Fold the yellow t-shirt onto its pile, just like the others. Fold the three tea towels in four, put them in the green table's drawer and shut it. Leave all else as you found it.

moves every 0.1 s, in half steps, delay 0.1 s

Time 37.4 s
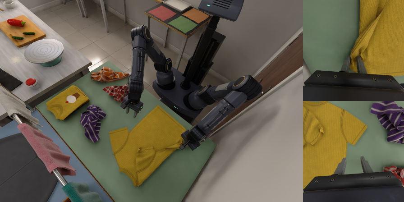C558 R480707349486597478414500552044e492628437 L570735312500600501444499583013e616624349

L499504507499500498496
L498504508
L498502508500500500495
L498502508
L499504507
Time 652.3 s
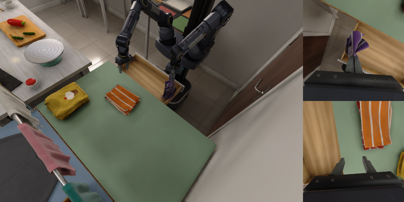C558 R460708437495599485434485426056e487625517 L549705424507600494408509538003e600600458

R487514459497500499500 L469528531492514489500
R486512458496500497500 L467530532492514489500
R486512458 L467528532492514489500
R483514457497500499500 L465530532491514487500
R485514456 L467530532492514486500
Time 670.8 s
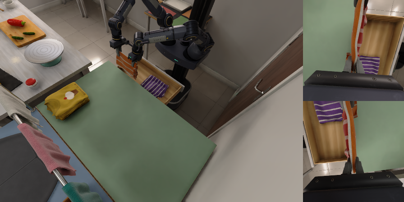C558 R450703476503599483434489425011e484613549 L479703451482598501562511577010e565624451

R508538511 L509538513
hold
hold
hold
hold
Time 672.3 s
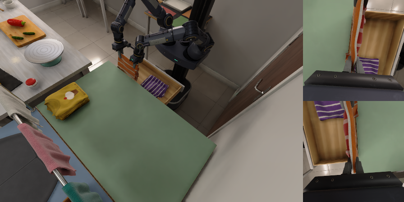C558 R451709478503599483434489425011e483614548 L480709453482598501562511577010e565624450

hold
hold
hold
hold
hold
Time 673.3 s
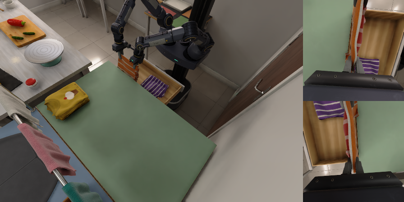C558 R451714478503599484434490425011e481616547 L480714454482598501562511577010e563626450

R512540514497500504500 L514540513496500502500
R517538518496500505500 L517536518496500505500
R520532524494500506500 L521534523494500506500
R523530526492500507500 L525532525494500506500
R526528527492500507500 L529528528494500506500
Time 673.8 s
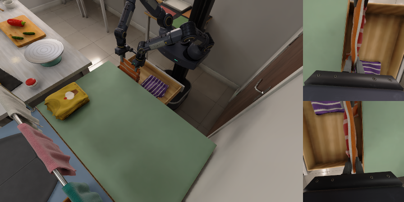C558 R455724483500598480435485426011e481616549 L484725458479598498562515577010e563625452

R527528529494500506500 L529528528494500506500
R527528529494500506500 L529528528492502507500
R525526530493500508500 L529526528492502507500
R525528530493502508500 L529526528492500507500
R528528530493502508500 L529528528492500507500
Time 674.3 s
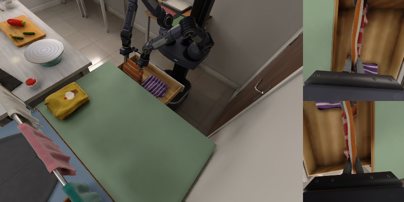C558 R461732490495596474436477427011e482614550 L490732465473596492561523576010e561621460

R527528529492500507500 L526530527492500507500
R527530529492500507500 L529532528492500507500
R524532528492500507500 L527532529492500507500
R526532527492500507500 L528532526492500507500
R523532526494500506500 L525532525492500507500
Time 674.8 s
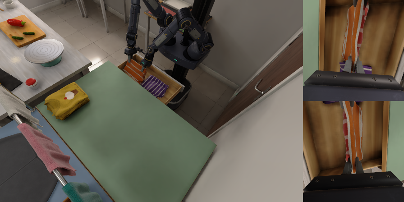C558 R467740497489594467437468429011e484613545 L496740472468594486560532574010e555618478

R523534526495500507500 L525534525492500507500
R523534526495500507500 L525534525494500506500
R522530524495500507500 L525530521494500506500
R513518516496500505500 L516518512
L506504503496500502500
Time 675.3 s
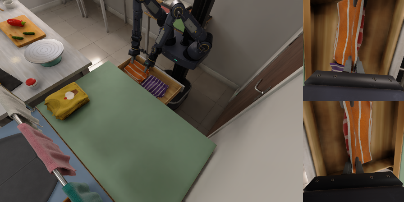C558 R473749503485592463439461431011e485617531 L502749479463591481558538572010e549625511

hold
hold
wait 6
R503498501
R504498503 L505498502
R505498504500500500510 L506498503500500500510e501502515
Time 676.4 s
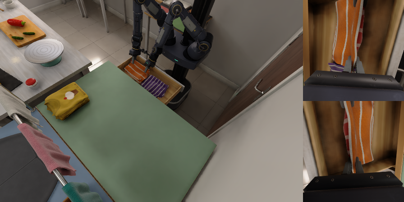C558 R473749504484591462439461431011e485618531 L502749479463591481558539572010e550625512

R506496506 L507498505e502502517
R506496506500502500520 L507498505498500501520e502502512
R507496505 L506496506e503500510
R507494505 L508494507500500500500e505496504
R513484511504498498500 L513486511503500496500e510478476
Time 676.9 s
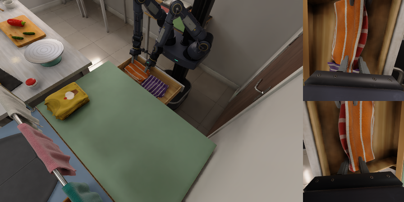C558 R474749505484591462439461431031e486617532 L504749480463591480558539572030e550625515

R518474516505498497500 L516474516504500495500e519460442
R519466519506500494500 L517466518506500494500e523450408
R518466517508500493500 L519466519508500493500e526454388
R516464516509500491500 L516464516510500493500e528462376
R516466512510500490500 L514464513510500493500e532476383
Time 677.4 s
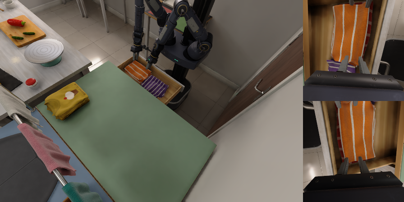C558 R478741509489594468437468429031e489609543 L507741485468594486560532574030e557614493

R510464510511500492500 L509464509511500492500e533486393
R507460508510500493500 L508462507511500492500e533490405
R505458504510500493500 L505460504511500492500
R503458501509500491500 L504458500510500493500
R502456492508500493500 L505456477508500493500
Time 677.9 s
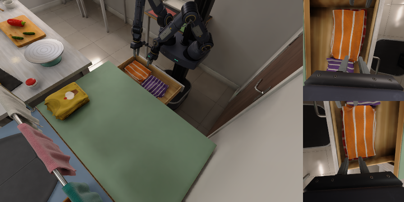C558 R479731511496597476435480426031e491605560 L509731486475597494561520576030e565611471

R501452486506500494500 L509452454506500494500
R503452480506500494500 L511452440506500494500
R503452480506500494503 L511452440506500494503
R500450479504500495500 L511452440506500494500
R501450481504500495500 L511452441504500495500
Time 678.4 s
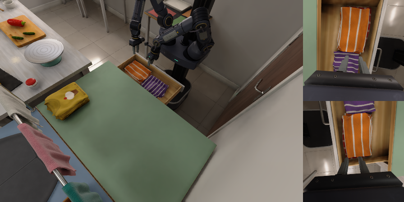C558 R479719507501598482435487426034e496602565 L511719472480598500562513577030e579610455

R501450481506500494500 L511450440504500495500
R501454481504500495500 L508452443504500495500
R501470488 L506470465504500498500
R503488496502500499500 L505490488502500499500
R503498501
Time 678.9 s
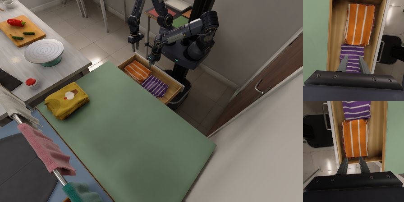C558 R479710503504599485434491425034e499600567 L512710461483598503563509577033e587609449

hold
hold
hold
hold
hold
R501500502 L501500502
hold
R501500502
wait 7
R532506501503500501500 L523492483500492500506
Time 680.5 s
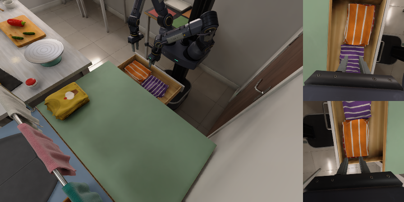C558 R479711503504599485434492425034e499600566 L512711461483599503563509577033e587609449

R562514501507500501497 L545486466497484499512
R581516499509500500500 L562482455497480499500
R580516500509500500500 L561484458497482499510
R577516499509500500500 L557486458497482499500
R577518499509500500500 L557484458497482499506
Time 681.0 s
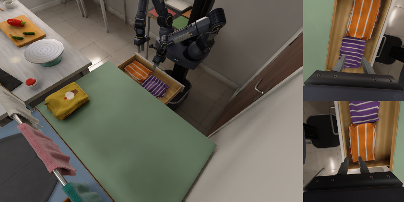C558 R494714503504600491434496425031e500599561 L524707453483599499552510585050e599604451

R577518495509500500500 L559484457499480498500
R575520491509500500500 L559484457499480498505
R574522485506500499500 L559484459499480498500
R572524482506500499500 L560484460497480499505
R570526478506500499500 L562486464497476499500
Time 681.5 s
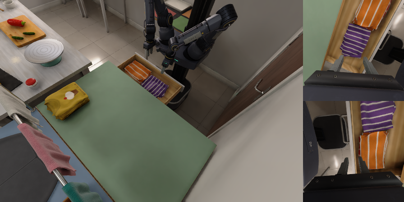C558 R513720501504600499434501425031e501600548 L539703441485599495536510593066e612600454

R572526477506500499497 L563486466497474499504
R570526478504500500500 L564488467500472500500
R568526479504500500500 L565488469500470500505
R558534485504500498500 L564488467498470501500
R546542489504500498500 L564486467497472499505
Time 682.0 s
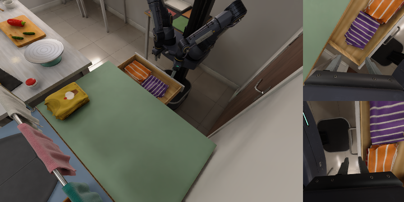C558 R531727495504600504434506425028e505604529 L555700433486599490513511599075e624597461

R531556494 L565486469498472501500
R518560499 L560488472500474500500
R506540503 L537492484500482500500
R502514504 L513496495
R499500503
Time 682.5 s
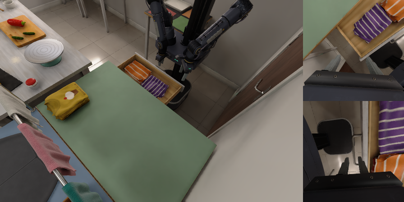C558 R536739494505600506434507425028e510610515 L568698426488598487492512599080e630596466

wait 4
L499498503
hold
L499498503
L499498503
hold
hold
hold
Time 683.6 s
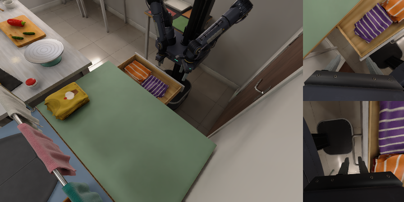C558 R536739494505600505434507425028e510610516 L568698426488598487492512599080e630596466

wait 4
R501522502
R502544504500500500497
R503556505
R503554505
R503554505
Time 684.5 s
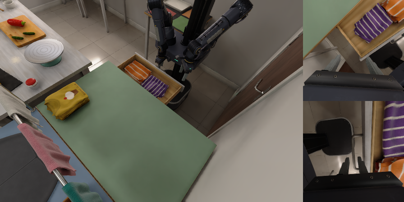C558 R537749495505600506434507425025e514616506 L568698426488598487492512599080e630596466

R502552504
R501530502
R501510502
hold
R501498502500500500487
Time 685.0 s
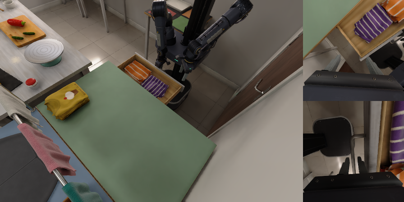C558 R537756495505600505434507425025e520621499 L568698426488598487492512599080e630596466

hold
hold
R499500503
hold
hold
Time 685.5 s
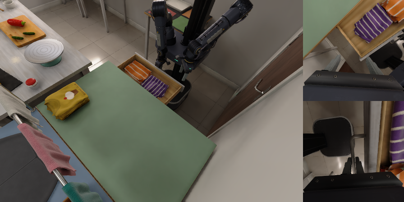C558 R537756495505600506434507425012e520621499 L568698426488598487492512599080e630596466

R501498502498500501489
hold
hold
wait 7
R495498496
R490498490498500501500
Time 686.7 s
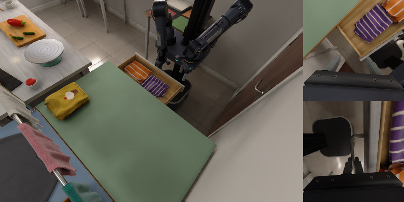C558 R537756495504600505434507425010e520621499 L568698426488598487492512599080e630596466

R480498479496500502500
R472498470496500505500
R466498462494502506500
R465498460492502507500
R461498457492502507500
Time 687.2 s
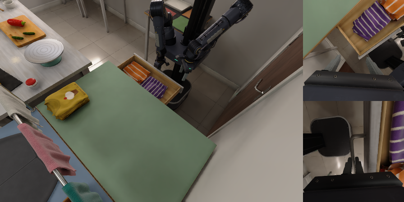C558 R532756489502600504434504425010e515622500 L568698426488598487492512599080e630596466

R460500456492500507500
R455500451490500507500
R454500450490502507500
R454500448490502507500
R453500446490502507500
